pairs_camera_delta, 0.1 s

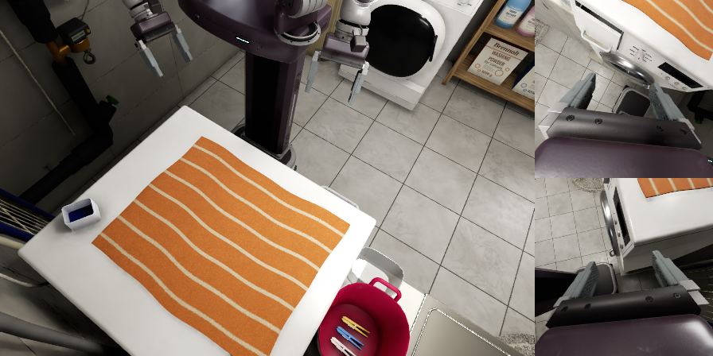R -254 -305 886, 39 81 43, -63 58 -52, 94. L 149 -203 777, -21 80 56, -96 -28 5, 94. Camera 1700, 6 -51 -86

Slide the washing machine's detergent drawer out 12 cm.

R: position x=+0 y=+0 z=+0 | L: position x=+5 y=+12 z=+8 rotation rx=+0.5 ry=-4.9 rz=-1.2 grip=-9
